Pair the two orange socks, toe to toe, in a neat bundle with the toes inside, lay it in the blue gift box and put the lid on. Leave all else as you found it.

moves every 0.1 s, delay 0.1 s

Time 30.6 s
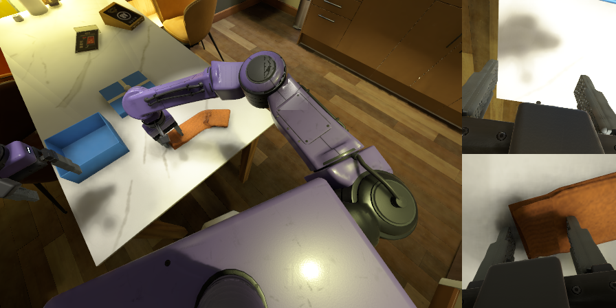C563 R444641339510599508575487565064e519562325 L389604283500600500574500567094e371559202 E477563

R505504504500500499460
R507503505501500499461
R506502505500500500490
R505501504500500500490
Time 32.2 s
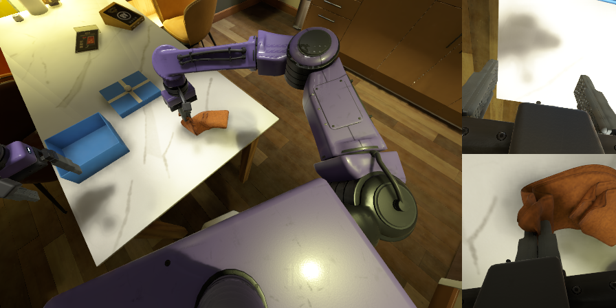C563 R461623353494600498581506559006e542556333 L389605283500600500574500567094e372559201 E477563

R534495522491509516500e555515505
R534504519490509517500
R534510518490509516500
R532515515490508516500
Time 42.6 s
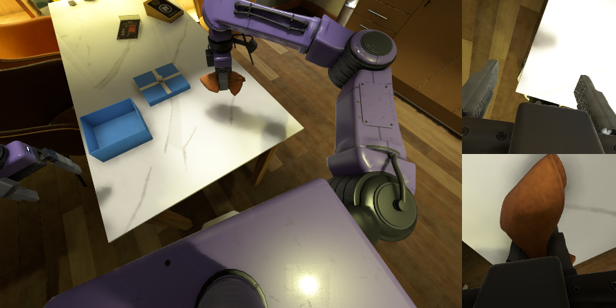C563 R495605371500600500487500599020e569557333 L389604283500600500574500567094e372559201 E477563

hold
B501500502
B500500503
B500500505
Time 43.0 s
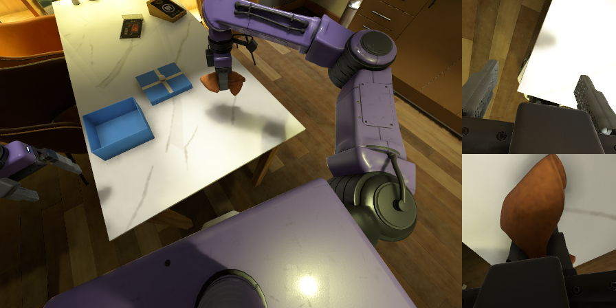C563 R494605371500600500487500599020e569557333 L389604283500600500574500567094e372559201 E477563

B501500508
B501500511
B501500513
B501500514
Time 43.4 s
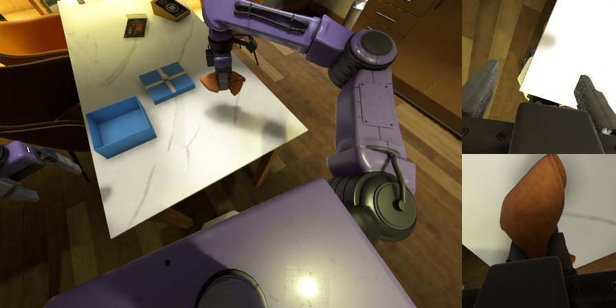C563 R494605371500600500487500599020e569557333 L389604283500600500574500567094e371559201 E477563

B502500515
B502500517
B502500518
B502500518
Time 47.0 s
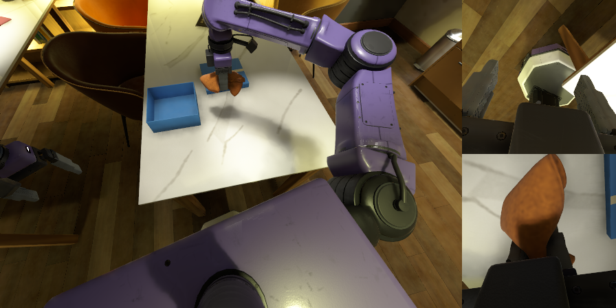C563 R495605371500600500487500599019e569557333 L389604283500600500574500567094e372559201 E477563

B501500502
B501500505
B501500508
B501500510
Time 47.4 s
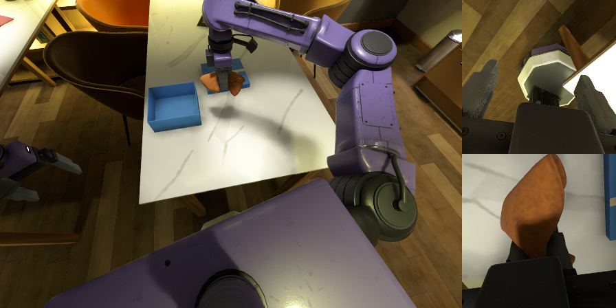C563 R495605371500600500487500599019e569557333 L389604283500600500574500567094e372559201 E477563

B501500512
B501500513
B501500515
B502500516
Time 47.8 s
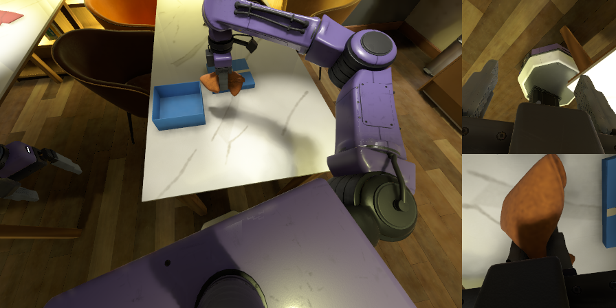C563 R495605371500600500487500599019e568557334 L389604283500600500574500567094e372559201 E477563

B502500518
B502500518
B501500518
B501500517
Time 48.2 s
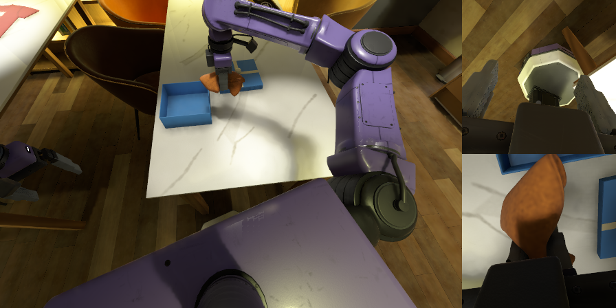C563 R495605371500600500487500599019e568557333 L389604283500600500574500567094e372559200 E477563

B501500517
B502500516
B502500515
B501500513
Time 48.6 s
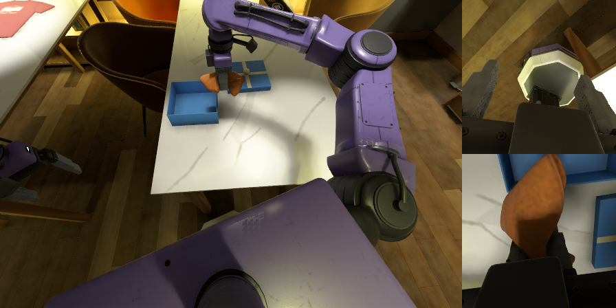C563 R495605371500600500487500599019e568557334 L389604283500600500574500567094e372559201 E477563

B501500512
B501500510
B501500507
B500500504
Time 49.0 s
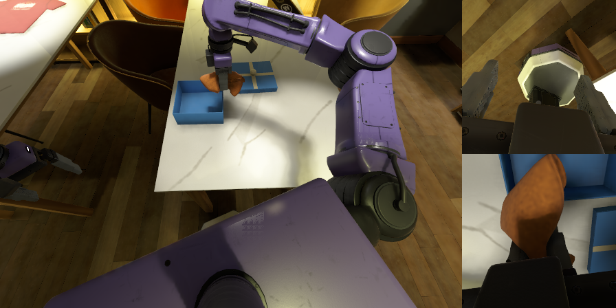C563 R495605371500600500487500599019e569557333 L389604283500600500574500567094e372559201 E477563

hold
B500500502
B500500503
B501500506
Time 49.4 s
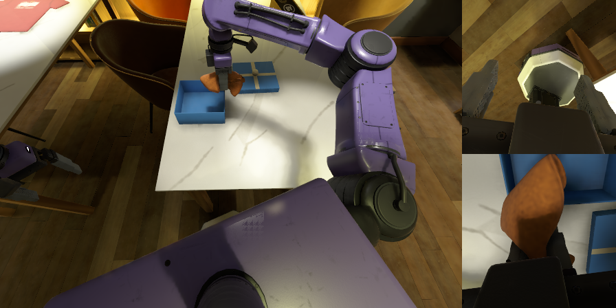C563 R494605371500600500487500599019e569557333 L389604283500600500574500567094e371559201 E477563

B501500508
B501500510
B501500512
B501500514
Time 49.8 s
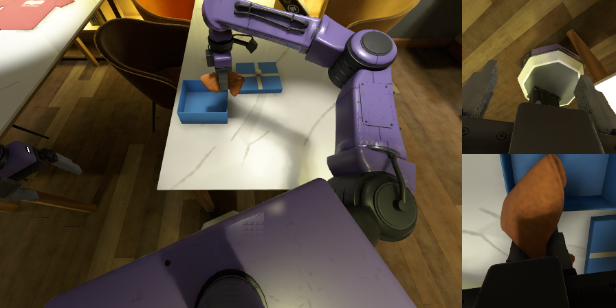C563 R495605371500600500487500599019e569557333 L389604283500600500574500567094e372559201 E477563

B501500516
B502500517
B502500518
B502500518
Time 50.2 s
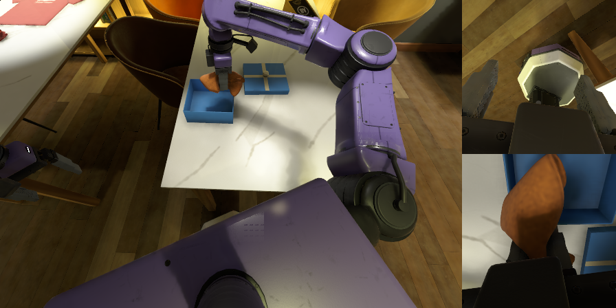C563 R495605371500600500487500599019e568557334 L389604283500600500574500567094e372559201 E477563

B502500518
B502500517
B501500517
B501500516
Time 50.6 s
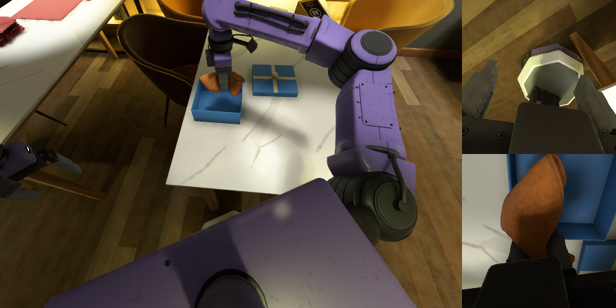C563 R495605371500600500487500599019e569557333 L389604283500600500574500567094e372559201 E477563

B501500514
B501500512
B501500511
B501500509
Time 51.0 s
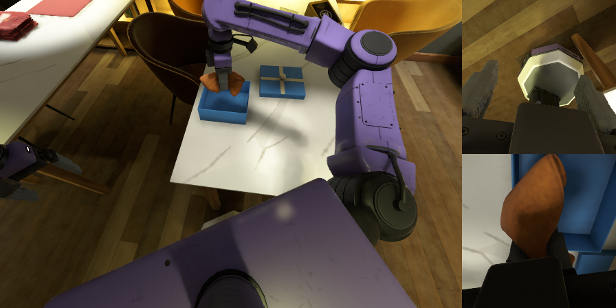C563 R495605371500600500487500599019e569557333 L389604283500600500574500567094e372559201 E477563

B501500506
B500500504
hold
B500500502
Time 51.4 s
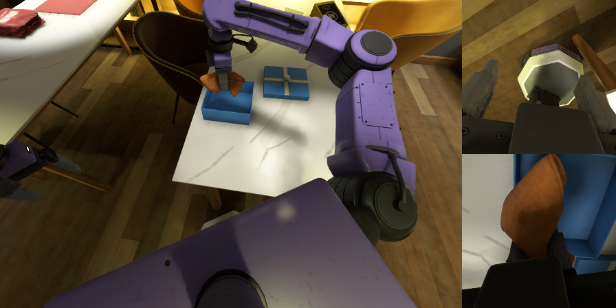C563 R495605371500600500487500599019e569557333 L389604283500600500574500567094e372559201 E477563

B501500505
B501500509
B501500512
B501500514
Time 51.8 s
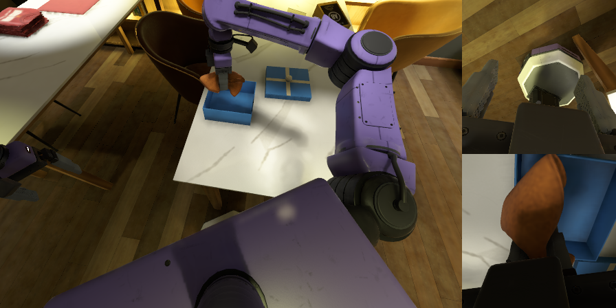C563 R495605371500600500487500599019e569557333 L389604283500600500574500567094e372559201 E477563

B502500516
B502500517
B502500517
B501500516
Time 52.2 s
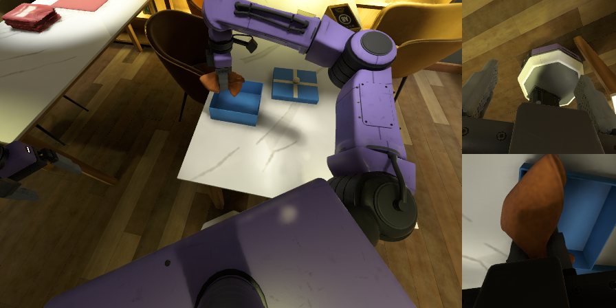C563 R495605371500600500487500599019e569557333 L389604283500600500574500567094e372559201 E477563

B501500515
B501500513
B501500511
B501500508
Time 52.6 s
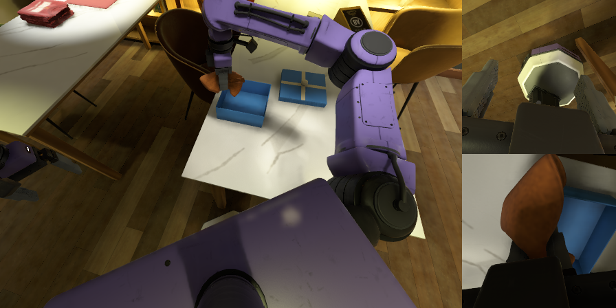C563 R495605371500600500487500599019e569557333 L389604283500600500574500567094e372559201 E477563

B501500505
hold
hold
hold
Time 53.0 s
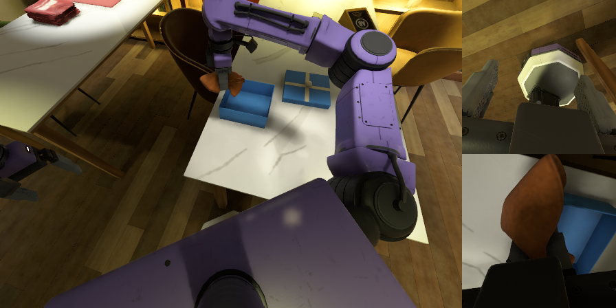C563 R495605371500600500487500599019e569557333 L389604283500600500574500567094e372559201 E477563

hold
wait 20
R509500503500504500500
R519501508500509500500
R532501514500515500500
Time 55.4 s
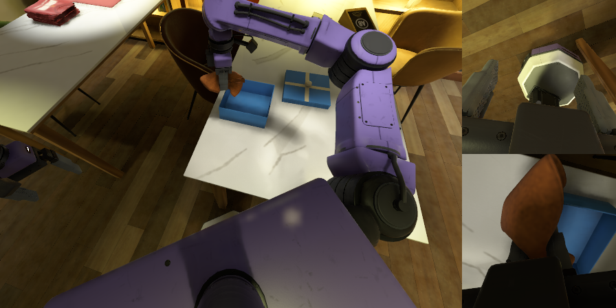C563 R495605371500600500488500599019e570557333 L389604283500600500574500567094e372559201 E477563

R541502517500519500500
R546501519500521500500e528503492
R545502518500521500500e527506492
R536501515500517499500
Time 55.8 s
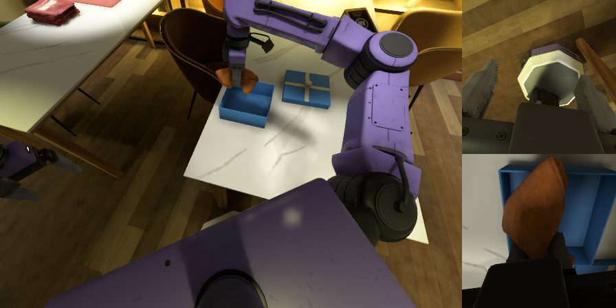C563 R509605377500600500510500599019e579556330 L389604283500600500574500567094e372559201 E477563

R525501511500512499500
R513500506
R505500502500503500500
hold
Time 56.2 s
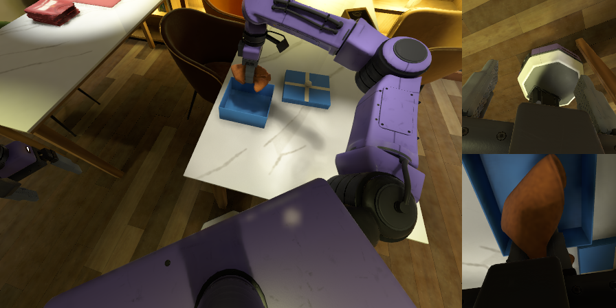C563 R519606381500600500527500596019e584558328 L389604283500600500574500567094e372559201 E477563

hold
hold
hold
R499512500
R499526499
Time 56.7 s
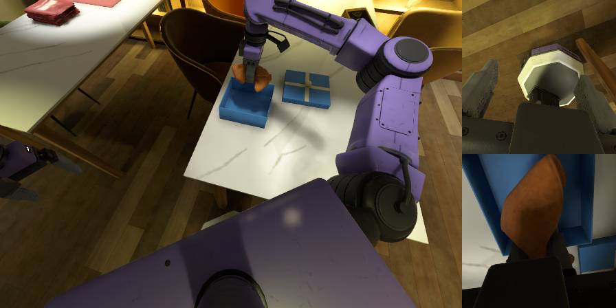C563 R520606381500600500528500596019e584558328 L389604283500600500574500567094e372559201 E477563

R499542499
R499549499e502519502
R499549499e500521503
R499544499e500518502
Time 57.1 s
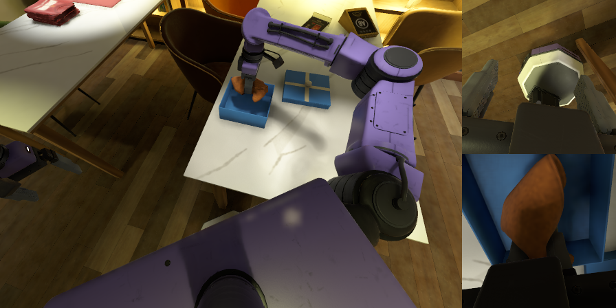C563 R519623381500600500528500596019e585564329 L389604283500600500574500567094e372559201 E477563

R499538499e500514501
R500534499e500515501
R500530499e499512501
R500525500e499510501
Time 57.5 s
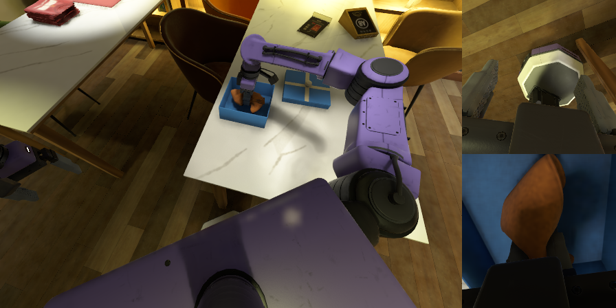C563 R519635381500600500528500596019e584568330 L389604283500600500574500567094e372559201 E477563

R500516500
R500507500
hold
hold
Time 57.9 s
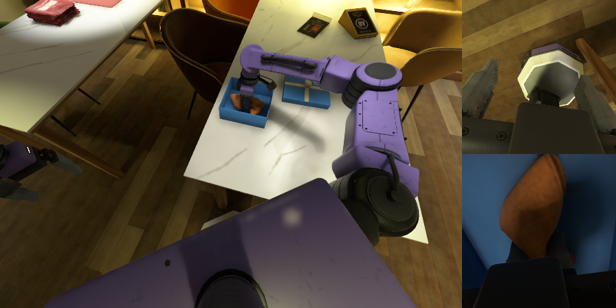C563 R519640381500600500528500596019e584571330 L389605283500600500574500567094e372559201 E477563

hold
R500500500
hold
hold
hold
R500500500
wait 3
R500500500500500500540
R500501500500500500540
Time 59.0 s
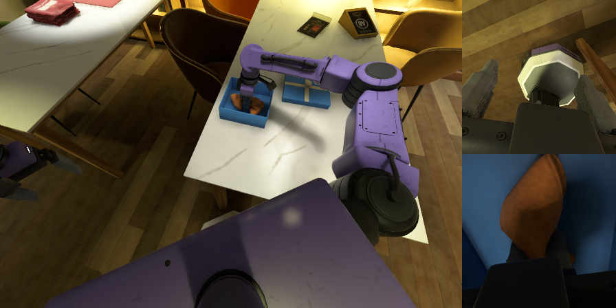C563 R519640381500600500528500596019e584571330 L389604283500600500574500567094e372559201 E477563

R500502500500500500540
R500502500500500500538
hold
hold
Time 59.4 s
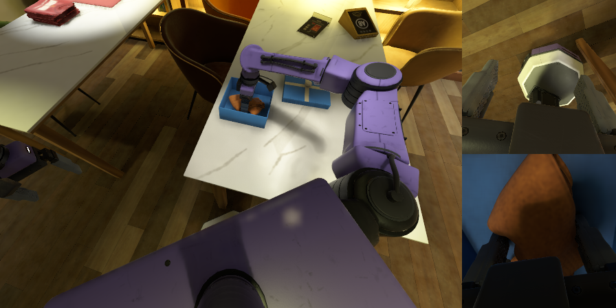C563 R519641381500600500528500596093e584571330 L389604283500600500574500567094e372559201 E477563

R500498500
R500489500
R500477500
R501464500
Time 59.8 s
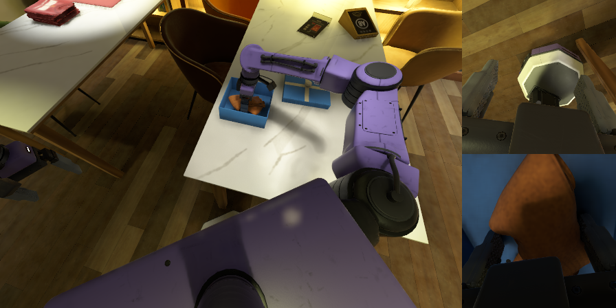C563 R519640381500600500528500596094e584570330 L389605283500600500574500567094e372559201 E477563

R503456499
R509451498e510484494
R514449496e513485492
R519450494e516486490
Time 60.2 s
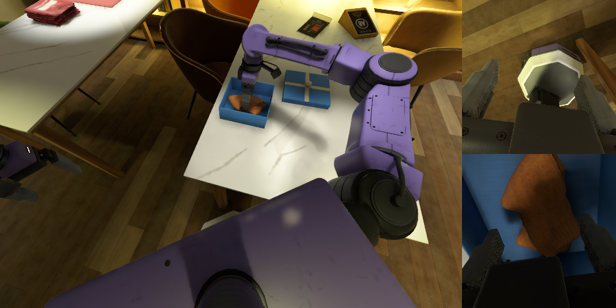C563 R520625381500600500528500596094e586564329 L389605283500600500574500567094e372559201 E477563

R520454494
R518464495
R513475497
R507487498499500500500
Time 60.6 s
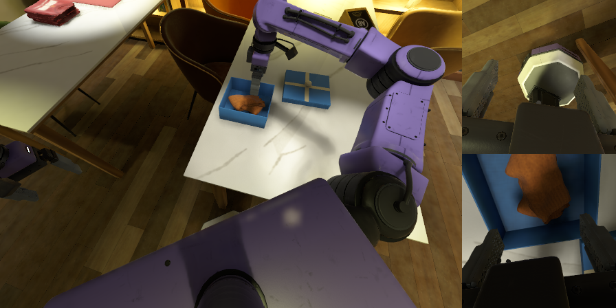C563 R527607379500600501528500596094e592559325 L389604283500600500574500567094e371559201 E477563

hold
hold
hold
R511501505
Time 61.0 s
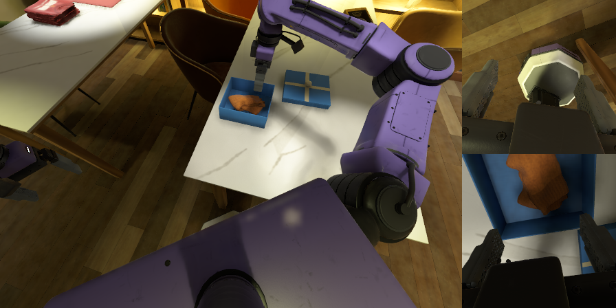C563 R528604378500600500528500596094e592558324 L389604283500600500574500567094e372559201 E477563

R524503510500499500497
R543505517
R555506522500499500497e519510489
R564507525e519513489
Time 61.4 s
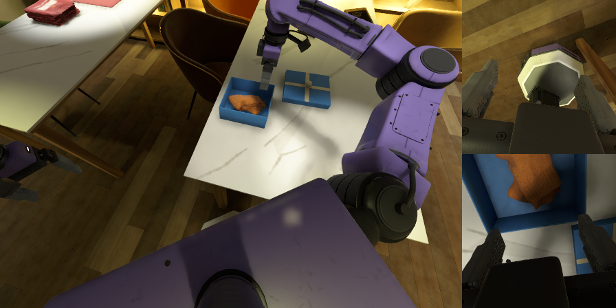C563 R539606382500600500527500596088e598560321 L389604283500600500574500567094e372559201 E477563

R566507526500499499500
R567507527
R566507527501498499495
R566507527
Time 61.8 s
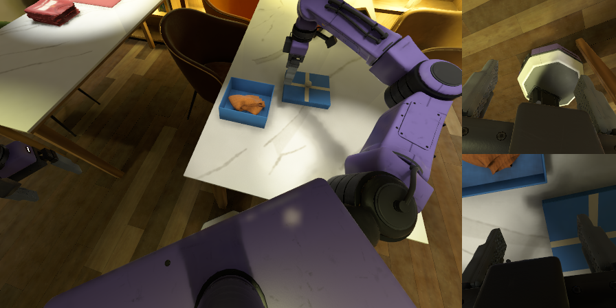C563 R560608391500600499526501597088e601563319 L389604283500600500574500567094e371559201 E477563

R566507526
R565507526500499500500
R561507524500499499497e489505508
R548505520501499499500
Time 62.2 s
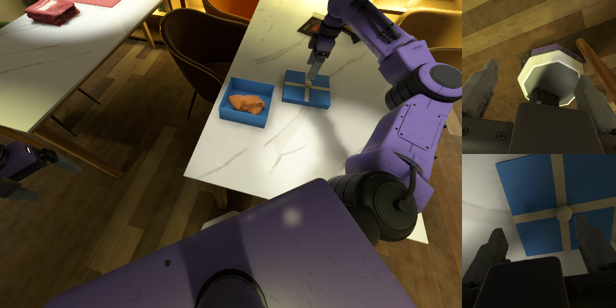C563 R587611401499600499524501597080e600564320 L389604283500600500574500567094e371559201 E477563

R533504514
R518501508
hold
hold
